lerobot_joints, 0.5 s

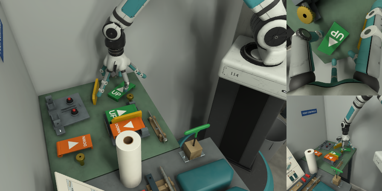R joints 65 37 105 0 38 49, 284 -475 55, 0 0 -100, -40 -91 0, 91, tips 0 -54 146, 109 -35 132, 31 43 146, -31 43 146, -106 -34 136. Torso joints 678. Base. Camera 918 59 754, -61 -40 -69, -54 84 0
{"j1.pos": 64.9, "j2.pos": 37.4, "j3.pos": 104.7, "j4.pos": 0.1, "j5.pos": 37.9, "j6.pos": 48.8, "grip.pos": 57, "thumb_x.pos": 0.0, "thumb_y.pos": -53.5, "thumb_z.pos": 146.4, "index_x.pos": 109.2, "index_y.pos": -35.4, "index_z.pos": 132.5, "middle_x.pos": 31.4, "middle_y.pos": 42.8, "middle_z.pos": 146.4, "ring_x.pos": -31.4, "ring_y.pos": 42.9, "ring_z.pos": 146.5, "little_x.pos": -105.6, "little_y.pos": -34.0, "little_z.pos": 135.7, "t1.pos": 678.4, "forward.pos": 0.0, "left.pos": 0.0, "turn_left.pos": 0.0}

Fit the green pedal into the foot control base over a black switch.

{"j1.pos": 64.8, "j2.pos": 41.3, "j3.pos": 104.1, "j4.pos": 0.1, "j5.pos": 34.6, "j6.pos": 48.9, "grip.pos": 58, "thumb_x.pos": 0.0, "thumb_y.pos": -53.1, "thumb_z.pos": 146.4, "index_x.pos": 113.2, "index_y.pos": -36.5, "index_z.pos": 128.6, "middle_x.pos": 31.4, "middle_y.pos": 42.8, "middle_z.pos": 146.5, "ring_x.pos": -31.5, "ring_y.pos": 42.9, "ring_z.pos": 146.5, "little_x.pos": -110.1, "little_y.pos": -35.4, "little_z.pos": 131.3, "t1.pos": 678.4, "forward.pos": 0.0, "left.pos": 0.0, "turn_left.pos": 0.0}
